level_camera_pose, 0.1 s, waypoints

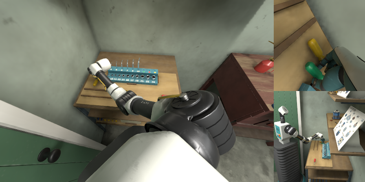R -287 627 557, 13 92 37, -99 12 5, 11, tips 15 29 124, 15 66 126, 7 44 74, -10 40 66, -21 40 59. Base. Head -43 55. Camera 659, 0 82 57, 100 0 0
R428657389513592537401512505011t500500500i500500500m500500500r500500500l500500500 B500500500 E500500

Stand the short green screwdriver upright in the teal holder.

R429657389514592537401513503000t501508498i502491497m500500497r500500497l500500498 B501500500 E500499
